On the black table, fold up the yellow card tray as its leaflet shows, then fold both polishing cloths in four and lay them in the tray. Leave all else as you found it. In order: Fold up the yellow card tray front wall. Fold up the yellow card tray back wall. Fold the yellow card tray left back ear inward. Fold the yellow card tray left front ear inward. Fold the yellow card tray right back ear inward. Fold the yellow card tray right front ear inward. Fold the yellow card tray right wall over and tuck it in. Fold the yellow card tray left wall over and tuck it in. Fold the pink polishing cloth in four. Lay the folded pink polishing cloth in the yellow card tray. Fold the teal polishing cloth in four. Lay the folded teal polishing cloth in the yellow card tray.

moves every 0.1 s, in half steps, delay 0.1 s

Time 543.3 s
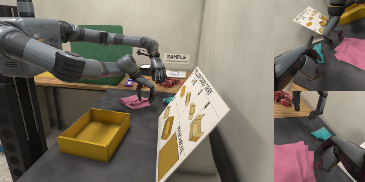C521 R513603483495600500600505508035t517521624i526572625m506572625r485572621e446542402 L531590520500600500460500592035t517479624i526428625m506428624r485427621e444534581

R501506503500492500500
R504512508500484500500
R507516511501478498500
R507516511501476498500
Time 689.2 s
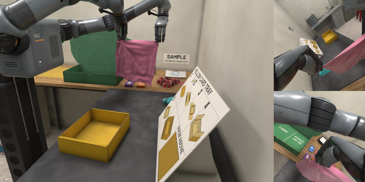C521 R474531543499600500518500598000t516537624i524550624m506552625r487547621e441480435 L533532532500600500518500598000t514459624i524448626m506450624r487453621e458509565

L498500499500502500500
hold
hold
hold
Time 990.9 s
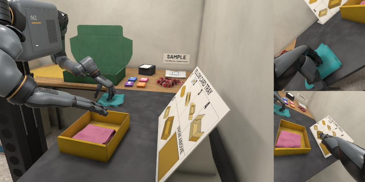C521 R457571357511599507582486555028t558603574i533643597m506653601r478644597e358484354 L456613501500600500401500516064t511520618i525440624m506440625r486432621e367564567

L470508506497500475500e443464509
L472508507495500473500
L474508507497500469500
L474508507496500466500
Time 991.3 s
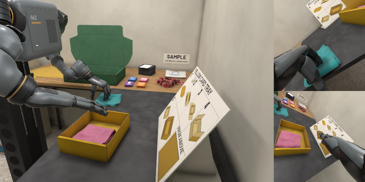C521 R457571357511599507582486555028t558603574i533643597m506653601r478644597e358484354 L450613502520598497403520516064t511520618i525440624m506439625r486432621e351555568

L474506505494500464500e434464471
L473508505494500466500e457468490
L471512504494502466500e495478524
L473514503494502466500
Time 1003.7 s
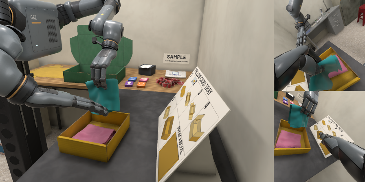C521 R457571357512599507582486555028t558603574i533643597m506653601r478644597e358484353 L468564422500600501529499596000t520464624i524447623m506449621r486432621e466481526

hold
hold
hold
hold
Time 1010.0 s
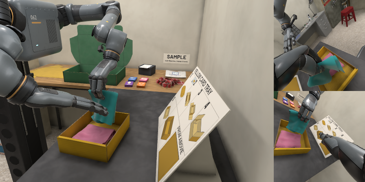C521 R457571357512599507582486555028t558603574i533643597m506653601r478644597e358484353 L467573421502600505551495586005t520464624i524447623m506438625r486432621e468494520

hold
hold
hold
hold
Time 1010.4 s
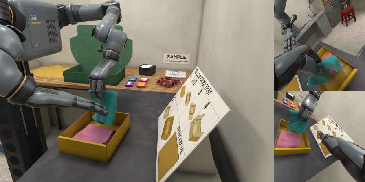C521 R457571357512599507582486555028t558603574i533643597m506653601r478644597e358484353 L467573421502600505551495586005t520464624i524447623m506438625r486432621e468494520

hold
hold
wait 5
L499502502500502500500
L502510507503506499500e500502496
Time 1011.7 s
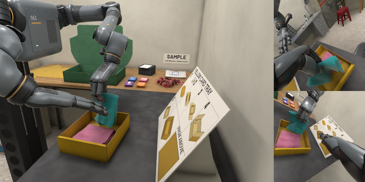C521 R457571357511599507582487555028t558603574i533643597m506653601r478644597e358485354 L468578423505600508557491582005t520464624i524447623m506438625r486432621e468496518

L496524494509504493500
L496518488509502493500
L491514478509500493500
L490512470509500493500
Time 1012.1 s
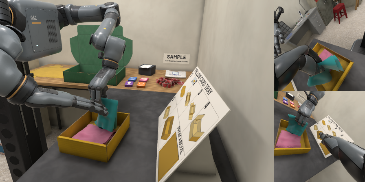C521 R457571357511599507582486555028t558603574i533643597m506653601r478644597e358485354 L467582421509599513558484580005t520464624i524447623m506438625r486432621e467496514

L490512470509500493500
L491510473508500495500e486498456
L492512476506498496500e487498461
L493512478504498495500
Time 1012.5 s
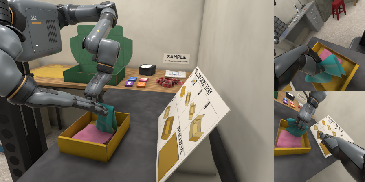C521 R457571357511599507582487555028t558603574i533643597m506653601r478644597e358485354 L465585414514597521557475579005t520464624i524447623m506438625r486432621e464496502

L493512478504498495500
L493510480506500496500
L494510483506500496500
L496510483503498497500
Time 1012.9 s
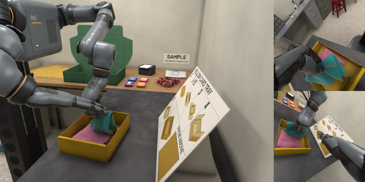C521 R457571357512599507582486555028t558603574i533643597m506653601r478644597e358484354 L464588410517595525555470578005t520464624i524447623m506438625r486432621e461498496

L495508485503498499500
L496504492501500498500
hold
hold
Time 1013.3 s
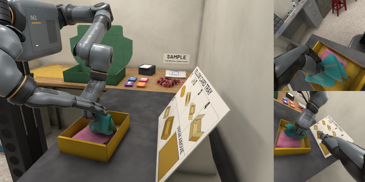C521 R457571357511599507582486555028t558603574i533643597m506653601r478644597e358484354 L463589408518595526555469578005t520464624i524447623m506438625r486432621e460499493

hold
hold
hold
hold
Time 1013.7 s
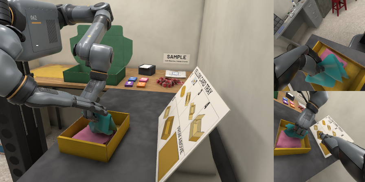C521 R457571357512599507582486555028t558603574i533643597m506653601r478644597e358484354 L463589408518595525555469578005t520464624i524447623m506438625r486432621e460499493

hold
hold
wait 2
L498504495503498499500
L496510488503496499500
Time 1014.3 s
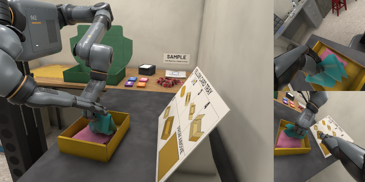C521 R457571357512599507582486555028t558603574i533643597m506653601r478644597e358484354 L463589408518595526554468578005t520464624i524447623m506438625r486432621e460499493

L496512483503496497500
L496512483503496497500
L495512485505496498500
L496514488505494498500
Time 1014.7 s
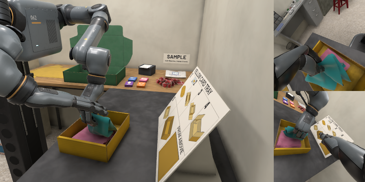C521 R457571357512599507582486555028t558603574i533643597m506653601r478644597e358484354 L462592404519594530551465579005t520464624i524447623m506438625r486432621e457501488

L496514488503494497500e490518488
L494514487501494498500e493524491
L496514488501496498500e492524488
L498514489503496499500e488522487
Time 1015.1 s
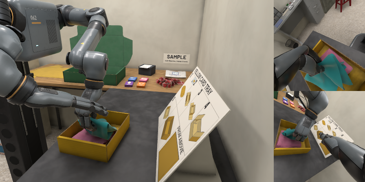C521 R457571357512599507582486555028t558603574i533643597m506653601r478644597e358484354 L462595402519593532547463580005t520464624i524447623m506438625r486432621e454506485

L497514490503496499500e489520489
L496512492501496498500e494522493
L498512493501496498500e493520495
L498510495501496498500e494518493
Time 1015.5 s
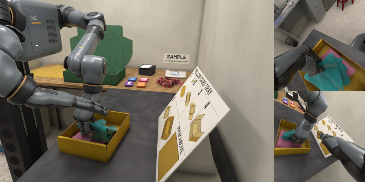C521 R457571357512599507582486555028t558603574i533643597m506653601r478644597e358485354 L461598400518592534544461581005t520464624i524447623m506438625r486432621e452510483

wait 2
L500500500
hold
L499498502
L503484510497500503500e517500523
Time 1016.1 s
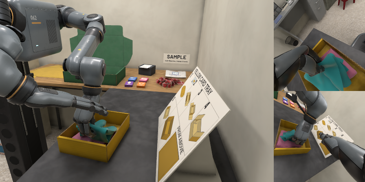C521 R457571357512599507582486555028t558603574i533643597m506653601r478644597e358485354 L461598400519592535543461581005t520464624i524447623m506438625r486432621e452511483

L506468517492502505500e532500546
L510460525489502507500e537494555
L509460527490502505500
L508460529489502507500
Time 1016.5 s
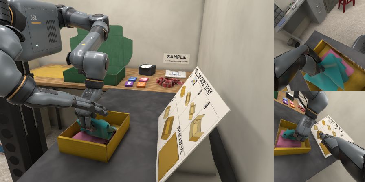C521 R457571357512599507582486555028t558603574i533643597m506653601r478644597e358484353 L462592403516594529545467583005t520464624i524447623m506438625r486432621e459510493

L507460528489500507500
L508462529489500507500
L510462531489500507500
L510460531488500508500
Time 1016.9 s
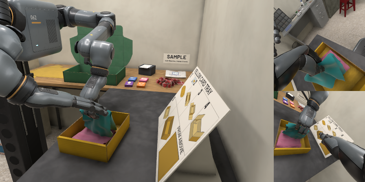C521 R457571357512599507582486555028t558603574i533643597m506653601r478644597e358484353 L463585408513597521547475585005t520464624i524447623m506438625r486432621e464507503

L510460531489500507500
L510460530491500507500e512486547
L508458529492500505500e510482542
L508458529492500505500
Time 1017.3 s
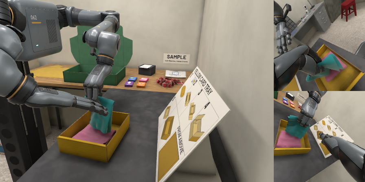C521 R457571357512599507582486555028t558603574i533643597m506653601r478644597e358484353 L465576414508599513548485586005t520464624i524447623m506438625r486432621e467505514

L508460529492500505500
L510466531492500505500
L511472534493500506500
L512480537494500504500
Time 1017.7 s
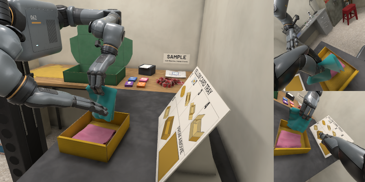C521 R457571357512599507582486555028t558603574i533643597m506653601r478644597e358484354 L468567421504600505548493587005t520464624i524447623m506438625r486432621e469503527

L511484538497500503500
L510486540497500503500
L512488541497500503500e496496544
L512492541497500503500e495496541
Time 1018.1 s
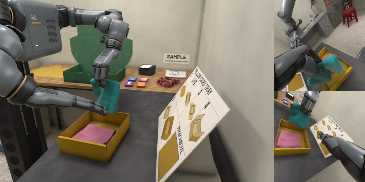C521 R457571357512599507582486555028t558603574i533643597m506653601r478644597e358484354 L470564428502600503548497587005t520464624i524447623m506438625r486432621e469503534

L511494538e495498537
L512498537499500502500e494502532
L509502533e495498526
L510506531500500500500
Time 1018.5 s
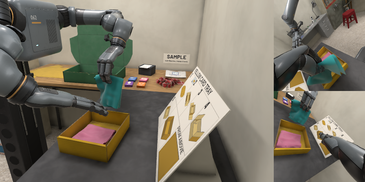C521 R457571357511599507582486555028t558603574i533643597m506653601r478644597e358485354 L473563438500600500548500588005t520464624i524447623m506438625r486432621e467502544

L508508529
L507510526
L508508524
L505506515
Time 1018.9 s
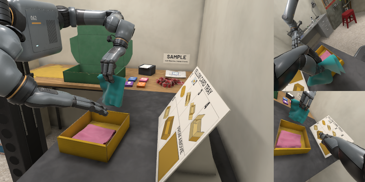C521 R457571357511599507582486555028t558603574i533643597m506653601r478644597e358485354 L474565443500600500548500588005t520464624i524447623m506438625r486432621e466503549

hold
hold
hold
hold
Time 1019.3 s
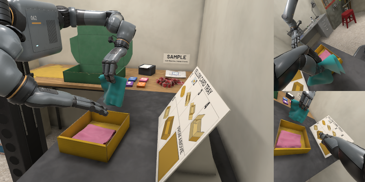C521 R457571357512599507582486555028t558603574i533643597m506653601r478644597e358485354 L475565445500600500548500588005t520464624i524447623m506438625r486432621e466503549

hold
hold
hold
hold
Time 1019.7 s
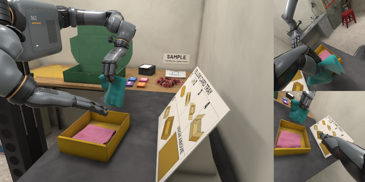C521 R457571357511599507582486555028t558603574i533643597m506653601r478644597e358485354 L475565445500600501548499588005t520464624i524447623m506438625r486432621e466503549

hold
hold
hold
hold
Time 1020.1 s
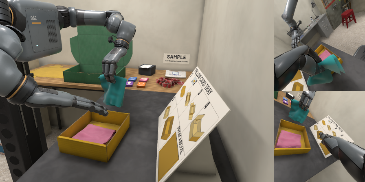C521 R457571357511599507582486555028t558603574i533643597m506653601r478644597e358485354 L475565445500600501548499588005t520464624i524447623m506438625r486432621e466503549

hold
hold
hold
hold
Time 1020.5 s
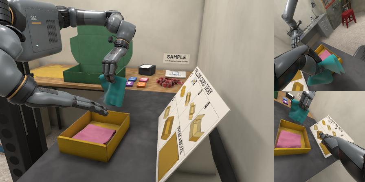C521 R457571357512599507582486555028t558603574i533643597m506653601r478644597e358485354 L475565445500600501548499588005t520464624i524447623m506438625r486432621e466503549

L499502502
L499512502
L499524502
L500530500503498499500
L502532501
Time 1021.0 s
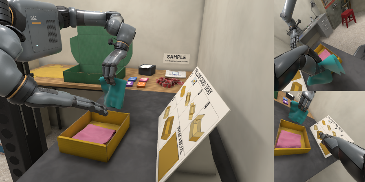C521 R457571357512599507582486555028t558603574i533643597m506653601r478644597e358485354 L475569445500600501548499588005t520464624i524447623m506438625r486432621e466505549

L499534497503496499500
L498534495503496497500
L495532490506498496500
L495528485506498496500e506500472
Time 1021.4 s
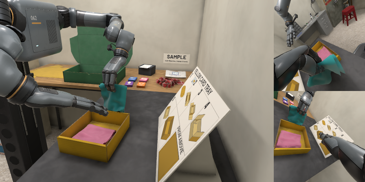C521 R457571357512599507582487555028t558603574i533643597m506653601r478644597e358485354 L475577444502600504546495589005t520464624i524447623m506438625r486432621e466508546

L493522480508498495500
L494514476511500493500
L490508470514500492500
L488504463514500492500
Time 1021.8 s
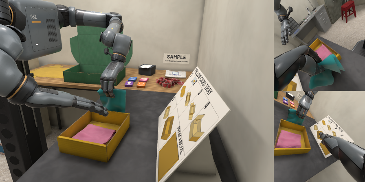C521 R457571357512599507582487555028t558603574i533643597m506653601r478644597e358483353 L473580439506599512545486588005t520464624i524447623m506438625r486432621e468506538

L488506463515500493500
L489506466515500493500
L489508466514498490500
L489510468514498490500
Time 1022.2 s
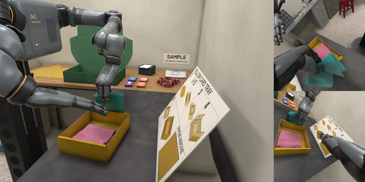C521 R457571357512599507582486555028t558603574i533643597m506653601r478644597e358483353 L471582432512596524543474586005t520464624i524447623m506438625r486432621e469505526

L490514470515498493500
L492514471515498493500e493492444
L491514473514498492500e492494441
L490516475514500492500e489498449
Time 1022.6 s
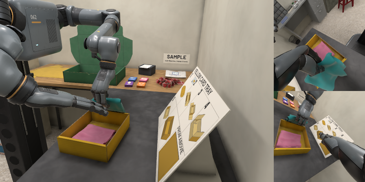C521 R457572357511599507582486555028t558603574i533643597m506653601r478644597e358484354 L469585426516592535540462583005t520464624i524447623m506438625r486432621e467504513

L491518478511500493500
L493520480511498493500
L494520481511498493500
L496518483511498493500
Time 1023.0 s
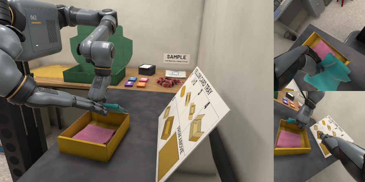C521 R457571357512599507582487555028t558603574i533643597m506653601r478644597e358484354 L468589422520588543537453580005t520464624i524447623m506438625r486432621e464505503

L495520485510500495500
L494520487510500495500
L495518490508500496500
L498516493506500496500
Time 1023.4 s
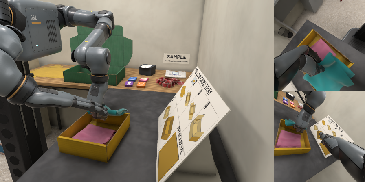C521 R457571357512599507582486555028t558603574i533643597m506653601r478644597e358484354 L467593419523584550535445576005t520464624i524447623m506438625r486432621e461507496

L499510497
L498504499
L500500500
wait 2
L500504496502500501500
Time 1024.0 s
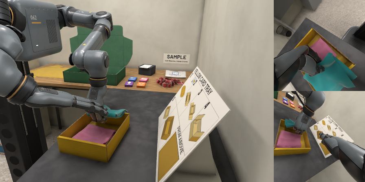C521 R457571357512599507582486555028t558603574i533643597m506653601r478644597e358484354 L467594419524583551535444575005t520464624i524447623m506438625r486432621e460508494

L498510493
L497514490503498499500
L496512488
L496510488501498498500
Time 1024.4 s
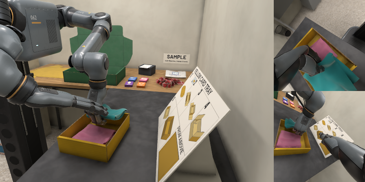C521 R457571357512599507582486555028t558603574i533643597m506653601r478644597e358484354 L466596417524582552534443574005t520464624i524447623m506438625r486432621e458510491

L496510488
L496508488500498500500e490520492
L496508488e490524492
L497508490500498500500e491516495
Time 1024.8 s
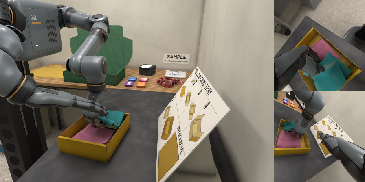C521 R457571357512599507582486555028t558603574i533643597m506653601r478644597e358484354 L465598414523582553533442575005t520464624i524447623m506438625r486432621e456514489

L497506490
L497504490
L497502490
L498502493
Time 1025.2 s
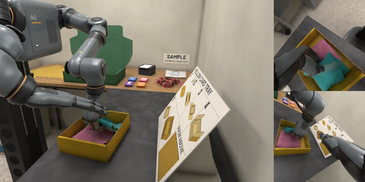C521 R457571357512599507582486555028t558603574i533643597m506653601r478644597e358484354 L465599412523582553532442575005t520464624i524447623m506438625r486432621e454515487

hold
hold
hold
L498504495498498499500
L495508490497498501500
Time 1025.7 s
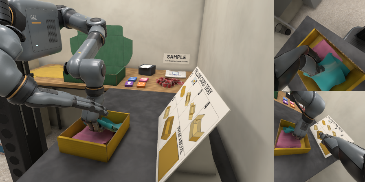C521 R457571357512599507582486555028t558603574i533643597m506653601r478644597e358484354 L465600412523582553532442575005t520464624i524447623m506438625r486432621e453516486

L494510487497498501500
L495510485497498501500
L497510486497498501500
L495508485
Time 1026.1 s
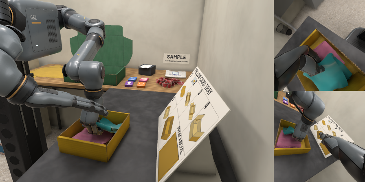C521 R457571357512599507582486555028t558603574i533643597m506653601r478644597e358484354 L464602409521583552531444577005t520464624i524447623m506438625r486432621e451518484

L497508486495498502500
L495508485493498502500
L497506486493500502500
L497506486493500502500
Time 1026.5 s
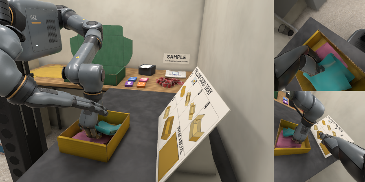C521 R457571357512599507582486555028t558603574i533643597m506653601r478644597e358484354 L463604405519585549531447579005t520464624i524447623m506438625r486432621e449520482

L496506488493498502500
L496504488495498502500
L496502488495500502500
L497502490495500502500
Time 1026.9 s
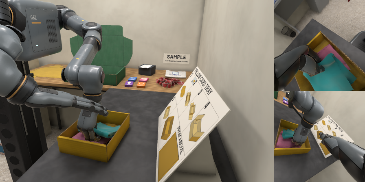C521 R457571357512599507582486555028t558603574i533643597m506653601r478644597e358484354 L462605402518587546531451581005t520464624i524447623m506438625r486432621e448521481

L498502495
hold
hold
hold
L502498507503500499500
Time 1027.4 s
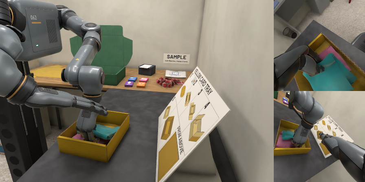C521 R457571357512599507582486555028t558603574i533643597m506653601r478644597e358484354 L461605401517588544532453582005t520464624i524447623m506438625r486432621e448521481

L504498512
L505498515505500498500
L505498515505500498500
L503496514505500498500
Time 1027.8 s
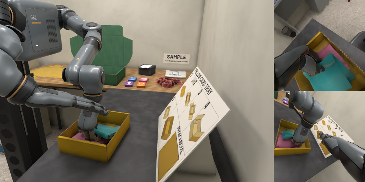C521 R457571357511599507582486555028t558603574i533643597m506653601r478644597e358484354 L462605404518587547531450581005t520464624i524447623m506438625r486432621e449521482

L505496515505500498500
L503496514504500500500
L503496514504502500500
L503494514
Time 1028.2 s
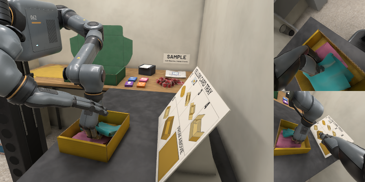C521 R457571357512599507582486555028t558603574i533643597m506653601r478644597e358484354 L463604407519585549531447579005t520464624i524447623m506438625r486432621e451520484

L502494511503502499500
L503494510
L502494507503500499500
L500496504
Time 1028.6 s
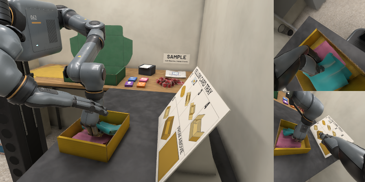C521 R457571357512599507582486555028t558603574i533643597m506653601r478644597e358484354 L464603409520584551531445578005t520464624i524447623m506438625r486432621e452519486

hold
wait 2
L500504500
L499508497497500501500e499498497
L498510495497498501500
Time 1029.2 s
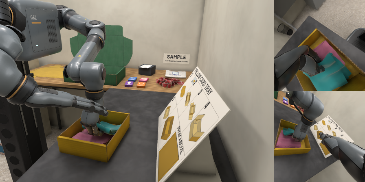C521 R457571357512599507582486555028t558603574i533643597m506653601r478644597e358484354 L464603409520584551531445578005t520464624i524447623m506438625r486432621e452519485

L498510495
L497510497
L499508497
L499504497497498501500
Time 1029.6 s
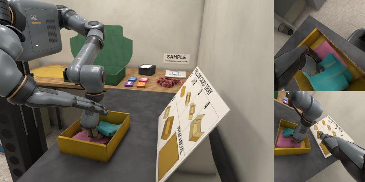C521 R457571357512599507582486555028t558603574i533643597m506653601r478644597e358484354 L463605408519584550531446578005t520464624i524447623m506438625r486432621e451520484

hold
L499500502500500500500
L499500502
hold
